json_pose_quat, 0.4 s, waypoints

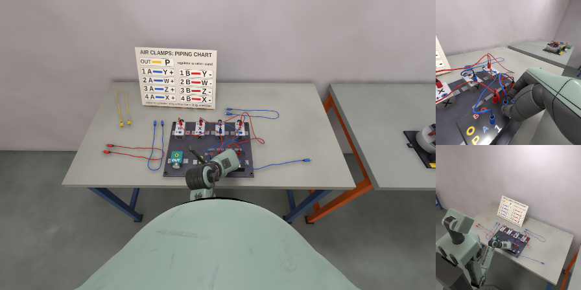R 519 -12 84, 46 16 -87, 41 -91 5, 0, tips 20 43 148, 21 71 151, 8 54 75, -13 52 67. Base. Head 0 56. Camera 101 0 811, 56 0 -83, 0 -100 0
{"arm": {"position": [0.519, -0.012, 0.084], "rotation": [0.031, -0.944, -0.211, -0.250], "gripper": 0.000, "thumb": [0.020, 0.043, 0.148], "index": [0.021, 0.071, 0.151], "middle": [0.008, 0.054, 0.075], "ring": [-0.013, 0.052, 0.067]}, "base": [0.000, 0.000, 0.000], "head": [0.001, 0.977]}

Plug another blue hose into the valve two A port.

{"arm": {"position": [0.519, -0.012, 0.079], "thumb": [0.020, 0.053, 0.146], "index": [0.023, 0.061, 0.147]}, "base": [-0.001, 0.000, 0.000], "head": [-0.002, 0.977]}
